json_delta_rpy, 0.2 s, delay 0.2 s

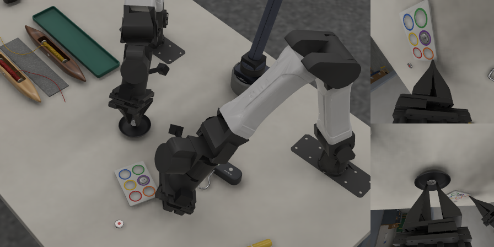R 304 -108 25, 43 16 -89, -36 93 0, 19. L 407 76 17, 42 -29 -86, -60 63 -50, 0. Camera 931 627 1145, -48 -44 -76, -69 72 2

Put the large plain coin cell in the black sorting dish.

{"right": {"position": {"x": 0.5, "y": 0.4, "z": 0.0}, "rotation": {"roll": 0.1, "pitch": -0.1, "yaw": -0.1}, "grip": 0.23}, "left": {"grip": 0.01}}
